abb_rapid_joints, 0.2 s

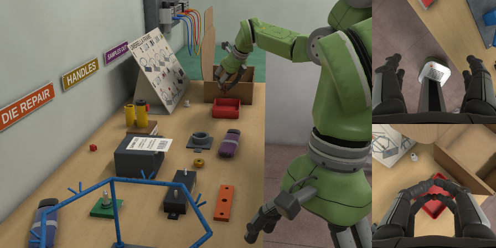R joints 70 -20 37 79 160 75 -113, 244 -640 113, 20 -50 -84, -93 -36 -1, 0, tips 19 -6 146, 18 7 146, -18 12 146, -18 -12 147. L joints 18 -19 46 85 131 138 -133, 437 296 179, 9 -3 -100, 44 -89 7, 126, tips 18 74 147, 18 -74 147, -18 -74 147, -18 74 147. Torso joints 800. Base. Camera 647 602 522, -18 -90 -40, -98 21 -3
T_ROB_R: MoveAbsJ [70.3,-19.6,37.0,78.6,160.5,74.6,-112.6], vmax, fine, tool0;
T_ROB_R: g_MoveTo 0.0;
T_ROB_R: Set_thumb [18.7,-5.8,146.2];
T_ROB_R: Set_index [18.4,7.3,145.9];
T_ROB_R: Set_middle [-18.4,12.0,146.3];
T_ROB_R: Set_ring [-18.4,-12.2,146.5];
T_ROB_L: MoveAbsJ [17.8,-19.2,46.5,85.4,130.8,138.3,-132.7], vmax, fine, tool0;
T_ROB_L: g_MoveTo 126.1;
T_ROB_L: Set_thumb [18.4,74.0,146.6];
T_ROB_L: Set_index [18.4,-74.1,146.5];
T_ROB_L: Set_middle [-18.4,-74.1,146.5];
T_ROB_L: Set_ring [-18.4,74.1,146.5];
Set_torso [800.2];
Set_base [0.0,0.0,0.0];

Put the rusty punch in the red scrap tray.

T_ROB_R: MoveAbsJ [70.5,-18.8,34.4,77.0,160.9,69.7,-109.5], vmax, fine, tool0;
T_ROB_R: g_MoveTo 0.1;
T_ROB_R: Set_thumb [18.7,-3.4,145.1];
T_ROB_R: Set_index [18.4,3.3,144.3];
T_ROB_R: Set_middle [-18.4,6.3,144.4];
T_ROB_R: Set_ring [-18.4,-6.7,144.5];
Set_base [0.0,-0.1,0.0];
